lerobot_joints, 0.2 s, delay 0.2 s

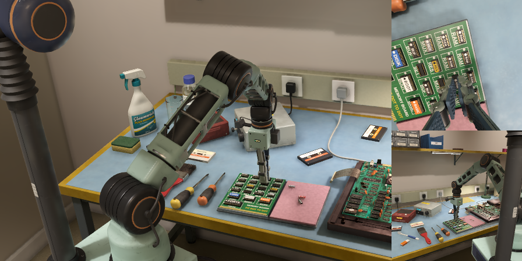R joints 11 55 27 78 -27 53 -82, 619 64 870, 0 1 -100, 96 27 0, 7. Torso joints 378. Base. Camera -585 -769 1815, 65 60 -46, 63 -77 -10
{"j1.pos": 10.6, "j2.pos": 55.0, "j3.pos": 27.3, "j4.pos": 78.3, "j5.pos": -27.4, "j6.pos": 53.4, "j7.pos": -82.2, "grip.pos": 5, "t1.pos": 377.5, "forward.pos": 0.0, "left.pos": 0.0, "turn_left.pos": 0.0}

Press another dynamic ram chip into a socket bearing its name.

{"j1.pos": 10.1, "j2.pos": 56.9, "j3.pos": 26.7, "j4.pos": 77.7, "j5.pos": -27.9, "j6.pos": 52.1, "j7.pos": -82.0, "grip.pos": 0, "t1.pos": 377.4, "forward.pos": -0.1, "left.pos": 0.0, "turn_left.pos": 0.0}
